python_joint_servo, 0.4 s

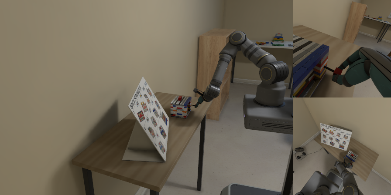R joints 46 56 47 130 60 -78 16, 438 -108 48, 53 -11 -84, -13 -99 5, 5, tips 13 26 105, 13 50 106, 6 37 56. Torso joints 570. Base. Camera 278 1307 654, 30 -88 -37, -95 -31 -3
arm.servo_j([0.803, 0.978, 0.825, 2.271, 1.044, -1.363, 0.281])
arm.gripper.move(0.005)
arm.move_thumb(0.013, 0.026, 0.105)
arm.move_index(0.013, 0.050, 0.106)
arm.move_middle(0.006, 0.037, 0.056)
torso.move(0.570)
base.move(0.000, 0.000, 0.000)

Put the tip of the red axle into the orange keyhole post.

arm.gripper.move(0.009)
arm.move_thumb(0.013, 0.023, 0.105)
arm.move_index(0.012, 0.053, 0.106)
arm.move_middle(0.006, 0.037, 0.055)
